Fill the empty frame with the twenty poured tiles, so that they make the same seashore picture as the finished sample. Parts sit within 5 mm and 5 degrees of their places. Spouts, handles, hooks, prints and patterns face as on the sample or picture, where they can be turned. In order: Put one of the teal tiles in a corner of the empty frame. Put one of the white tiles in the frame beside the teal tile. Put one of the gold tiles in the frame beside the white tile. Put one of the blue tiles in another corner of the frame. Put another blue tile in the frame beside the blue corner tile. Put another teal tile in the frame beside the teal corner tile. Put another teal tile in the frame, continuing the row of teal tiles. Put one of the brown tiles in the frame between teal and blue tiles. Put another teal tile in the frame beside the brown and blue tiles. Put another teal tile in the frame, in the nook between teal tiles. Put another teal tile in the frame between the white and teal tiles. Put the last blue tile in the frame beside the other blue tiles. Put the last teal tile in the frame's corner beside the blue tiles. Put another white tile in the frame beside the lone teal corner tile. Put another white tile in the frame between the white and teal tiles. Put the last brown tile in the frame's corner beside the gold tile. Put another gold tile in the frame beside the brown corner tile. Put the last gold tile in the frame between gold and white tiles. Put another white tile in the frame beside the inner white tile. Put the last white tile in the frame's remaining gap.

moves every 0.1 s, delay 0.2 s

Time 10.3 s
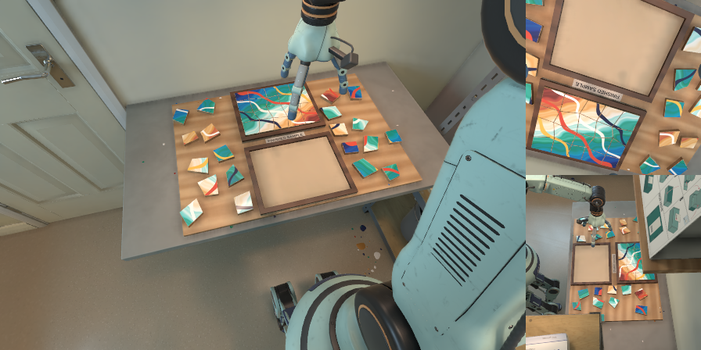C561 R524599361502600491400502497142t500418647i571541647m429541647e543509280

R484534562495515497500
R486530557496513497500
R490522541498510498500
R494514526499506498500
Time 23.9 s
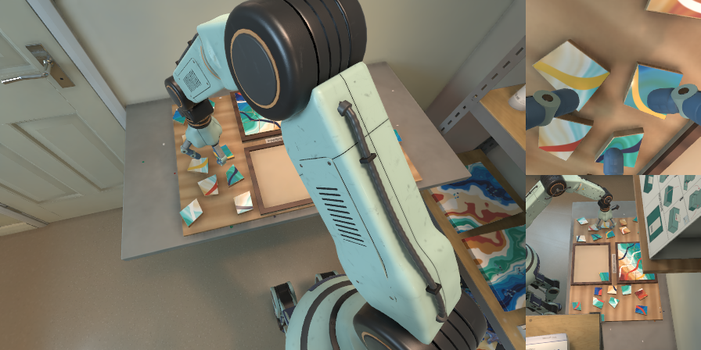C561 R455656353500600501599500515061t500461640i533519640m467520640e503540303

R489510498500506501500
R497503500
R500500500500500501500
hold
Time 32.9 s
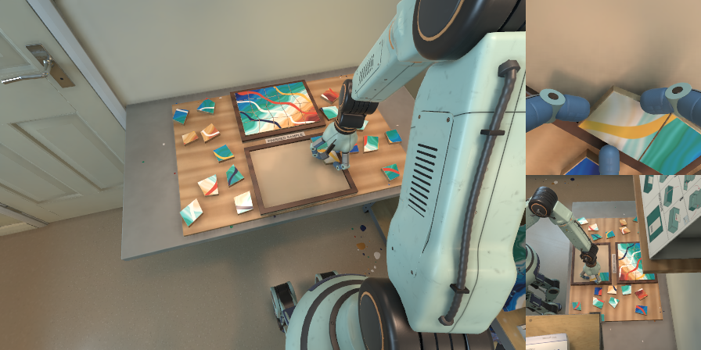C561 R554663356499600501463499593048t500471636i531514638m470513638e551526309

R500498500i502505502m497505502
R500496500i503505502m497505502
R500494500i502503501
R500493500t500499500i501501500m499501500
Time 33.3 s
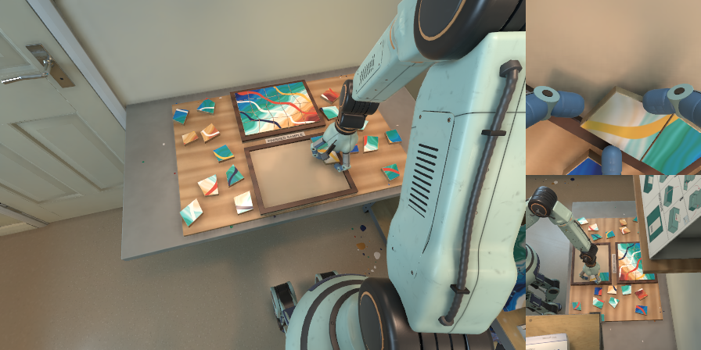C561 R554662356499600501463499593056t500464639i532518640m468518640e551526308

R500495500
Rt500498501
Ri500499500
hold
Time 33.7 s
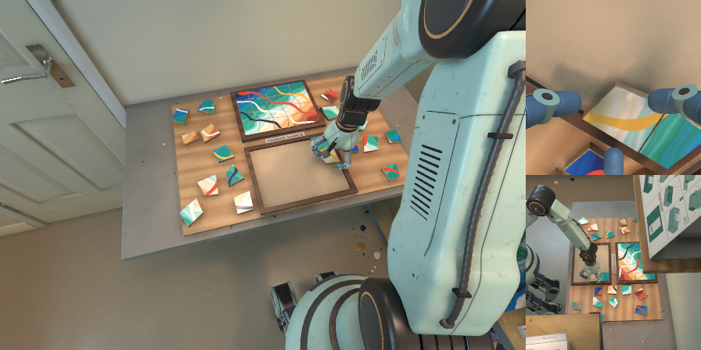C561 R554660356499600501463499593061t500462640i533520640m467519640e551525307

R499499500t500502498i496497494m505497494
R492492501500503500500t500505494
R482486503500506500500i496498494m504497494
R465487506499512500500i498499497
R450493509499517500500
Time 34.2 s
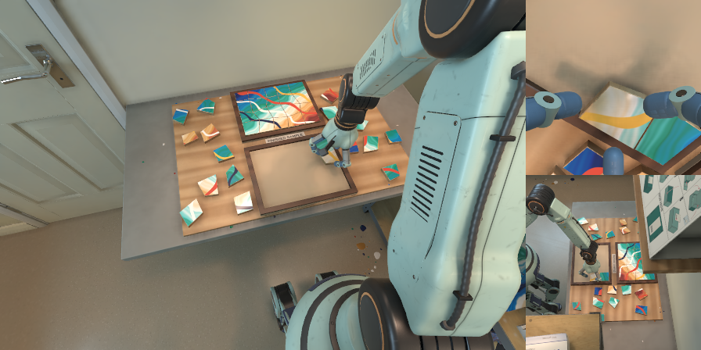C561 R552658356499600501466499594052t500465637i529517635m471517635e550524306

R439497511500521500500t500501498
R436499511500522500500t500501502i497498499m503499499
R434500511500523500500t500499502i500500499m500501500
R434500512500523501500t500501500m501500500
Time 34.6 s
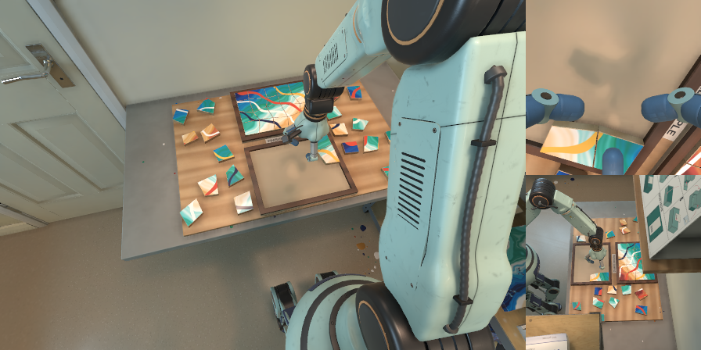C561 R530655360500600500491500600049t500467633i528516633m472516633e541524305

R434500512500523501500t500501497i501501500m499501500
R435500512500523501500t500501498
R435500512500523501500t500500499
R435500512500523501500
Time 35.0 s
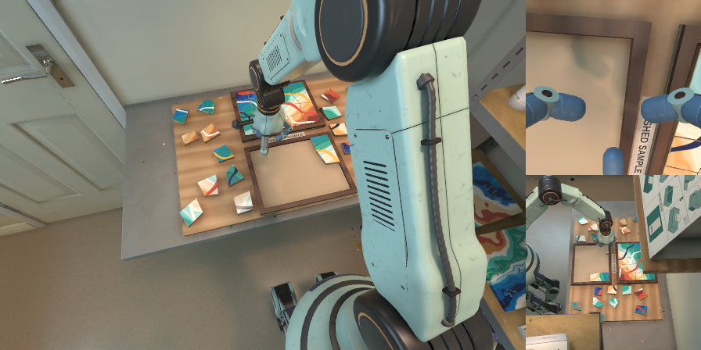C561 R501655365501600500525500597048t500468633i528516632m473516633e528530308

R435500511501523501500
R435500511501523501500
R434501512500524501500
R434502512500523501500
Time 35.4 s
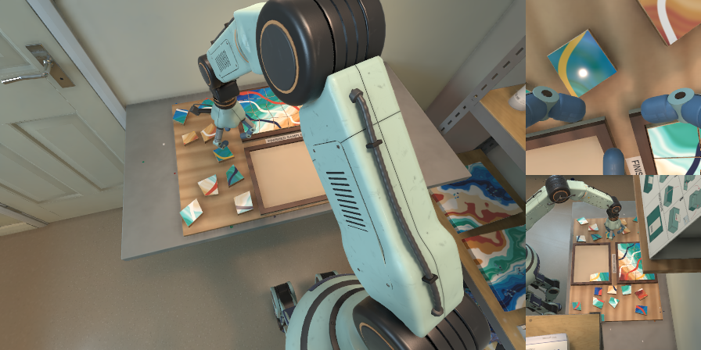C561 R469655371501600500560500580048t500468633i528516632m472516633e511543312

R437506511500522500500
R446511510501519500500
R461518508501514501500
R476520505501509501500
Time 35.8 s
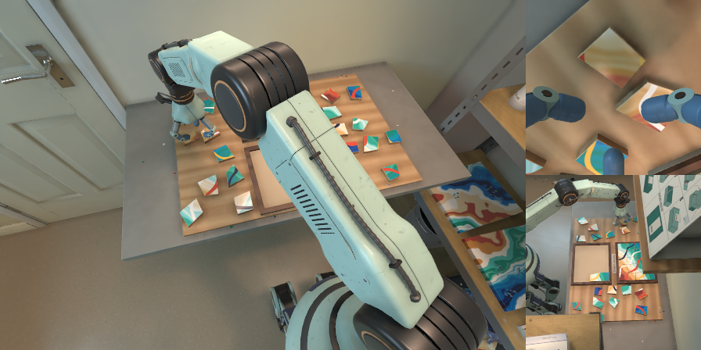C561 R445657374501600499581500559048t500468633i528516632m472516633e500558314

R489514503
R497505501500501501500
hold
hold
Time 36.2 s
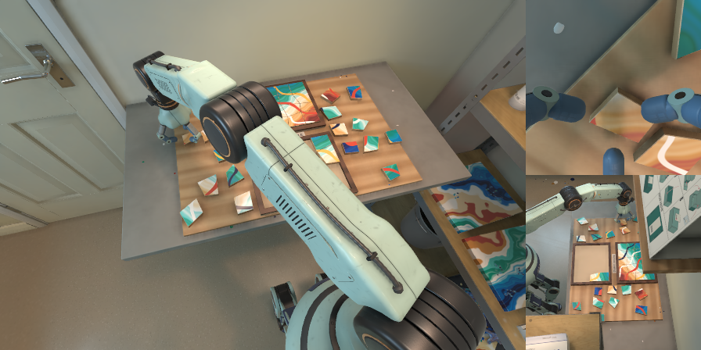C561 R436664376501600500587500550048t500468633i528516632m472516633e492575315

R500502501
R499505501
R500507501
R500507500
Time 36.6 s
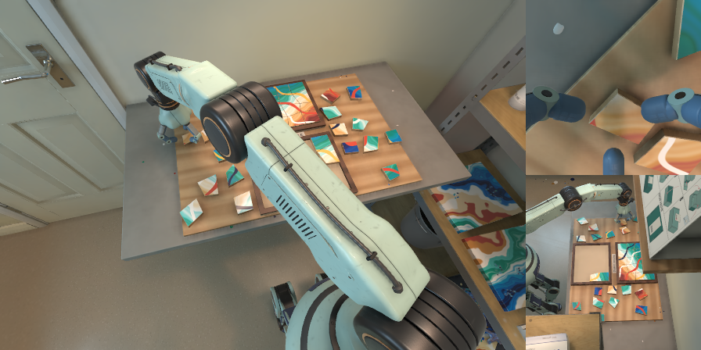C561 R436664376500600499587500549048t500468633i528516632m472516633e492575315

R500504500
R500502500501501500500
hold
R500500500500500500500
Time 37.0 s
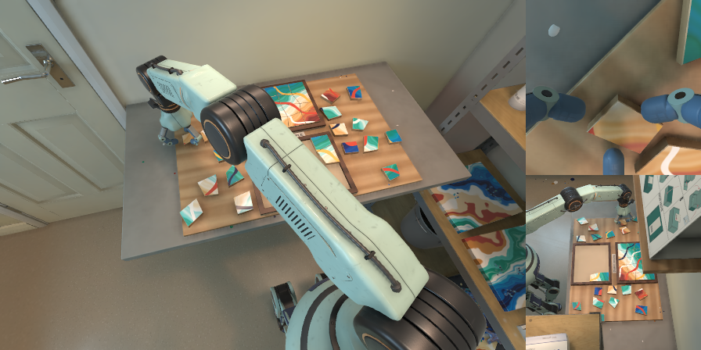C561 R436667376500600500587500549048t500468633i528516632m472516633e492576315

hold
hold
Rt500505499i495497500m505497500
R501501501t500501500i499499500m501499500
Rt500502499i496498498m504497498
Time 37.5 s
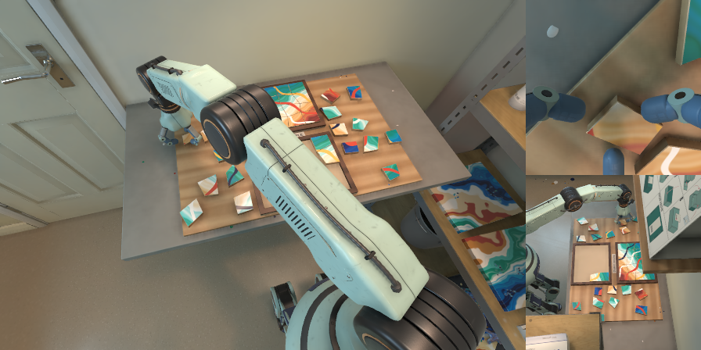C561 R436667376500600500587500549048t500468633i528516632m472516633e492576315

Rt500507500i496498500m504497500
Rt500509500
Rt500498501i499499500m502500500
Rt500496499i496498497m505499497
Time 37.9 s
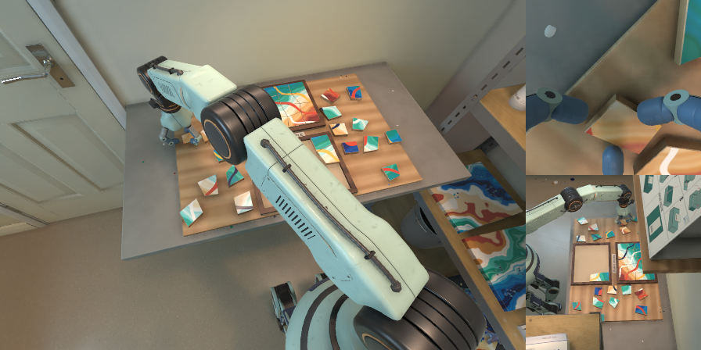C561 R436667377500600500587500549041t500471632i525514632m475514632e492577316

Rt500498498i492496495m508497495
hold
hold
hold
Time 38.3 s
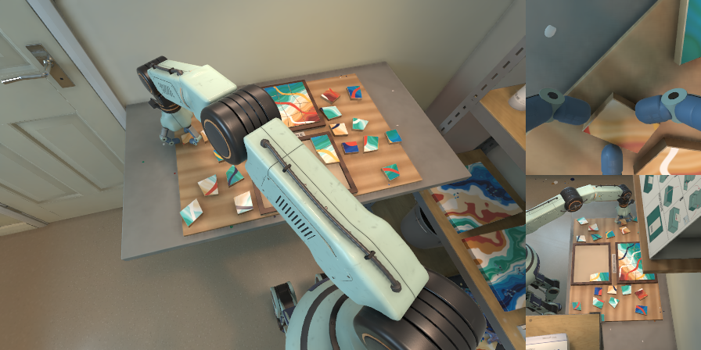C561 R436667377500600500587500549039t500473632i525512632m475512632e492577316

hold
R500496500
R502490499
R509481497
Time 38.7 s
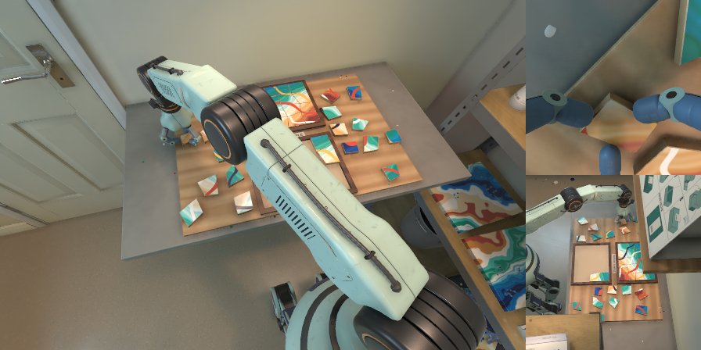C561 R436667377500600500587500549037t500474631i525511632m475511632e492577316

R519475495500501500500
R535478492500503500500
R550486487500504500500
R560494484500505500500
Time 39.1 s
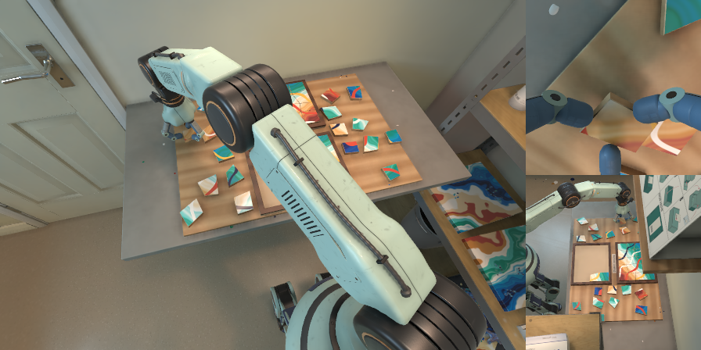C561 R442659375500600500588500548037t500474631i525511632m475511632e495567315

R563499483499505500500
R565501483499505499500
R565501483499505499500
R565501483499505499500
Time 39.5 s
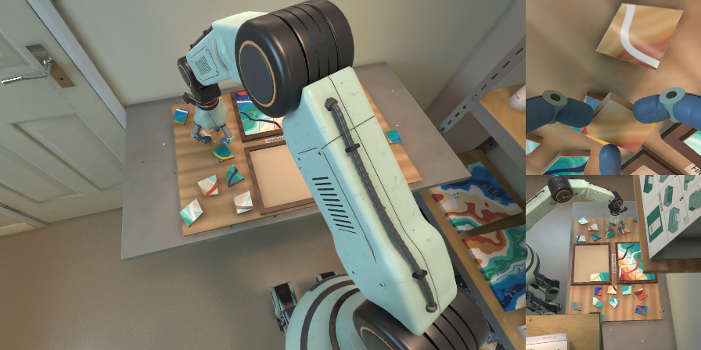C561 R471656368499600500591500541037t500474631i525511632m475511632e512541310

R564501483499504499500
R564501483500504499500
R564500483500505499500
R564500483499505499500
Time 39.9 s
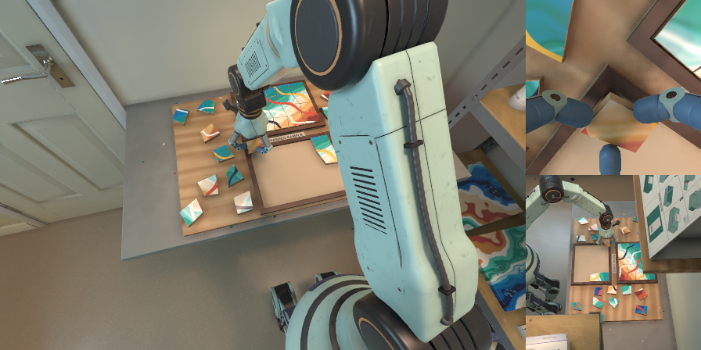C561 R499656361499600501594500534037t500474631i525511632m475511632e526529306

R563501484499505500500
R564501484500505499500
R564501484500505499500
R561503484500504499500
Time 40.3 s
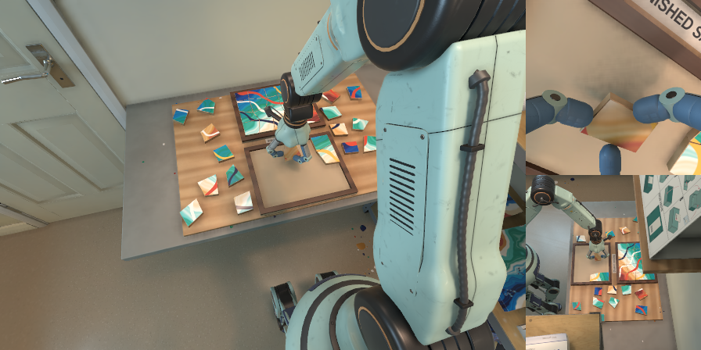C561 R527656353499600500596501527037t500474631i525511632m475511632e539522303

R556506485499504499500
R541509490499503499500
R526510494500502499500
R512507498
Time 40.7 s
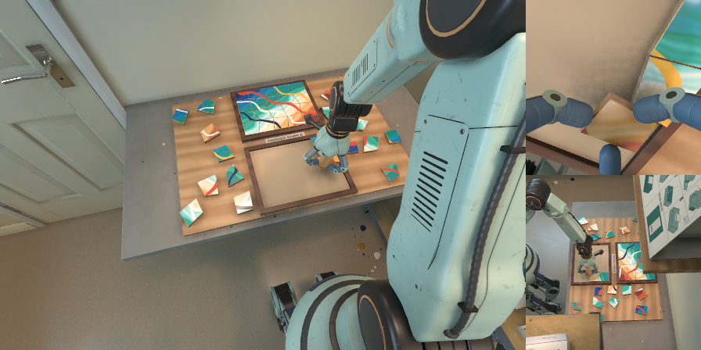C561 R550658348499600500598501521037t500474631i525511632m475511632e549521302

hold
hold
R499500500
hold
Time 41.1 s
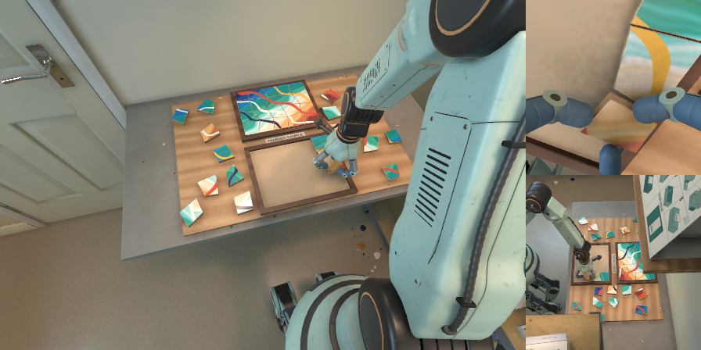C561 R554660347500600500598500520037t500474631i525511632m475511632e550521303

hold
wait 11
R501501500500501500500
R502502499500502500500
R501503499500502500500
